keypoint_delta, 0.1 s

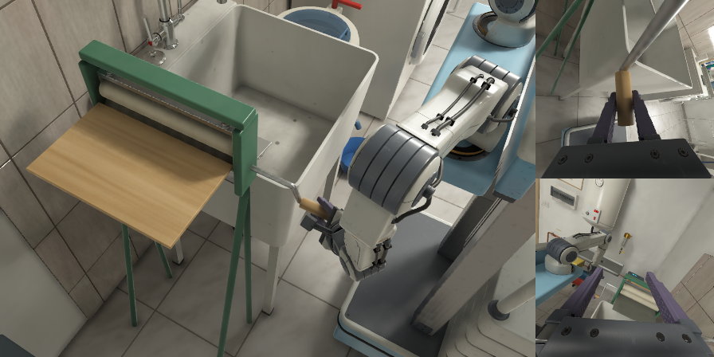R 226 393 964, -34 7 -94, -90 -32 30, 80. L 146 893 572, -19 58 79, 34 -72 61, 26. Camera 1185, 3 81 59, 100 -3 0

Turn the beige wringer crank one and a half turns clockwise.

R500500500 L485504472491524484491510483
